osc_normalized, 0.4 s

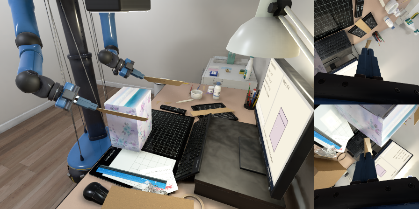R 702 16 293, 17 82 -55, -56 54 63, 0. L 438 309 287, 19 81 -55, -55 55 63, 0. Camera 1337 17 632, -80 34 -49, 40 92 -1

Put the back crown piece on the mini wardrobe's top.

[0.000, 0.000, 0.000, 0.000, 0.000, 0.000, 1.00, 0.009, -0.034, 0.031, 0.000, 0.007, -0.129, 1.00]
